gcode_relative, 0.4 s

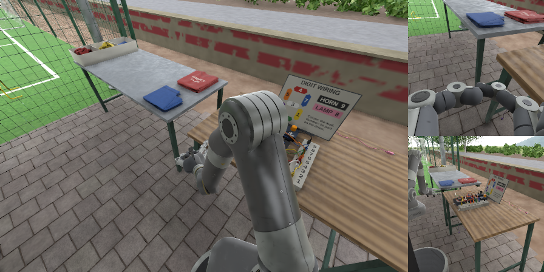R 500 431 885, 67 64 -38, 69 -73 0, 0, tips 0 -3 143, 30 126 155, 0 7 160, -30 124 158. Base. Head 17 46. Camera 17 181 1568, 67 21 -72, 30 -96 0

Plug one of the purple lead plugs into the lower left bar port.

G91 G1 X-0.9 Y-0.3 Z-4.2
